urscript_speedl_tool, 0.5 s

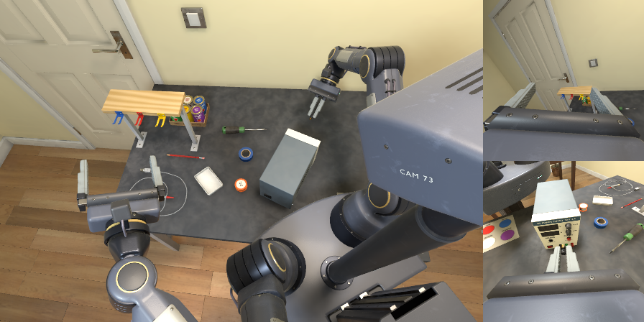R 206 877 664, -45 57 -69, -84 0 54, 11. L -270 451 242, -32 7 94, 87 41 26, 110. Base. Camera 1036, -7 88 47, 100 8 0

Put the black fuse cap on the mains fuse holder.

speedl(in_tool([-0.083, -0.071, 0.039, 0.09, 0.05, -0.07]), a=5) # right
rq_move(239) # right
speedl(in_tool([0.000, 0.000, 0.000, 0.00, 0.00, 0.00]), a=5) # left
rq_move(0) # left
set_base([0.000, 0.000, 0.000])
